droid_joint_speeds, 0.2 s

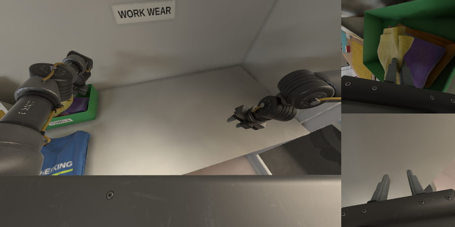R joints 111 56 -126 143 -60 -22 19, 396 -312 180, 29 11 -95, -47 -85 -24, 41. L joints 83 24 -123 23 -76 -15 -76, 620 626 134, -7 70 -71, 14 -69 -71, 9. Torso joints 765. Base. Head 0 56. Camera 121 1 669, 56 0 -83, 0 -100 0

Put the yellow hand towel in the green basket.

[0.01, -0.01, 0.00, 0.02, -0.01, -0.01, 0.03, 0.63, -0.21, -0.30, -0.11, -0.67, 0.07, 0.22, -0.24, 0.95, 0.000, 0.000, 0.000, 0.00, 0.00, 0.00]
